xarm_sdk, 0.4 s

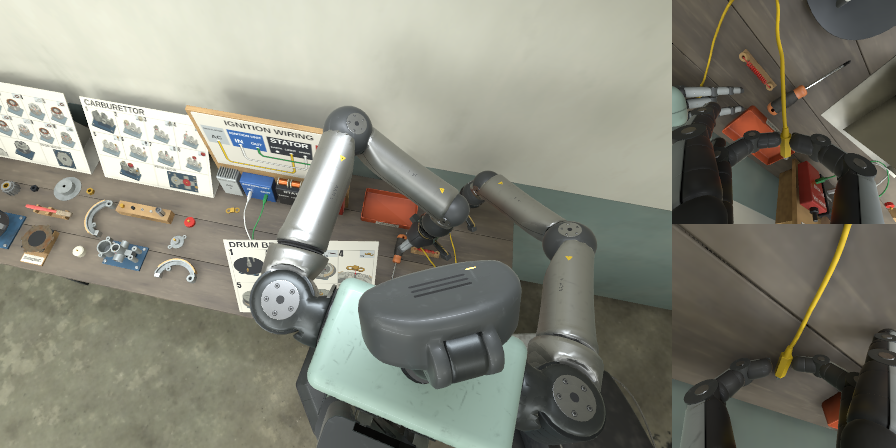R 617 -69 0, 6 15 -99, -78 62 5, 18, tips 0 -21 128, 23 99 132, 0 15 130, -23 102 129. L 422 23 165, 12 10 -99, -83 56 -4, 7, tips 0 15 128, 23 -78 145, 0 -10 131, -23 -78 145. Base. Camera -12 109 1208, 36 13 -93, 35 -94 0
right.set_servo_cartesian([617.3, -69.2, 0.1, 177.3, 8.7, -128.6])
right.set_gripper_position(125)
right.move_thumb(0.0, -21.3, 127.5)
right.move_index(23.0, 99.5, 132.0)
right.move_middle(0.0, 14.9, 130.3)
right.move_ring(-23.0, 102.1, 129.4)
left.set_servo_cartesian([421.7, 22.6, 165.2, -177.4, 8.4, -123.8])
left.set_gripper_position(49)
left.move_thumb(0.0, 14.8, 128.2)
left.move_index(23.0, -77.6, 145.2)
left.move_middle(0.0, -10.3, 130.8)
left.move_ring(-23.0, -78.1, 145.4)
base.move(0.0, 0.0, 0.0)

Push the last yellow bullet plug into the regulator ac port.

right.set_servo_cartesian([614.8, -68.3, -4.1, 176.7, 8.6, -128.5])
right.set_gripper_position(0)
right.move_thumb(0.0, -17.1, 128.5)
right.move_index(23.0, 102.2, 129.3)
right.move_middle(0.0, 7.1, 130.3)
right.move_ring(-23.0, 102.2, 129.3)
left.set_servo_cartesian([422.0, 22.7, 165.2, -177.4, 8.4, -123.8])
left.set_gripper_position(0)
left.move_thumb(0.0, 10.5, 125.9)
left.move_index(23.0, -77.5, 145.2)
left.move_middle(0.0, -3.1, 127.0)
left.move_ring(-23.0, -78.0, 145.5)
base.move(-0.1, -0.1, 0.0)
